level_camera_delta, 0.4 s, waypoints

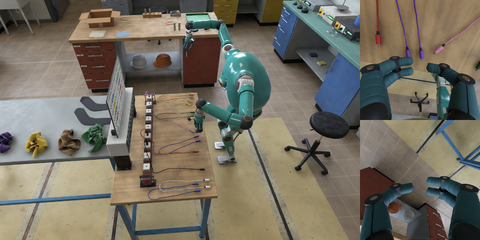R 73 1062 2021, -1 100 0, -65 0 -76, 24, tips 0 -21 129, 12 20 130, -12 20 130. L 109 1203 1123, -8 100 -1, -22 -1 98, 24, tips 0 21 129, 12 -20 130, -12 -20 131. Base. Camera 1300, -1 70 71, 100 1 0

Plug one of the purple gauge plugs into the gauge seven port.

R500486504501445500499t500500500 L532549464502484490501t500500500i500500500m500500500 B500500500
